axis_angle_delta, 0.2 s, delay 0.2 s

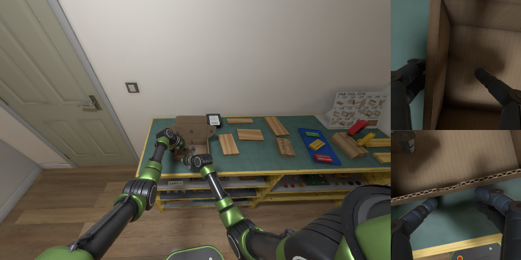R 619 -62 28, 46 -9 -88, -27 -96 -4, 54, tips 0 -36 145, 12 35 147, -12 35 146. L 725 12 34, 28 2 -96, -11 -99 -5, 54, tips 0 36 145, 12 -35 146, -12 -36 147. Base. Camera 116 -13 840, 70 -10 -71, -15 -99 0

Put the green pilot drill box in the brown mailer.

right position: 0.3 -0.6 0.0; rotation: -1.00 0.00 0.01 0.2; gripper: 5.4; thumb: 0.0 0.0 0.0; index: 0.0 0.0 0.0; middle: 0.0 0.0 0.0
left position: 0.2 -0.5 0.0; rotation: -0.14 -0.76 0.63 0.6; gripper: 5.4; thumb: 0.0 0.0 0.1; index: 0.0 0.0 0.0; middle: 0.0 0.0 0.0
base: 0.0 0.0 0.0
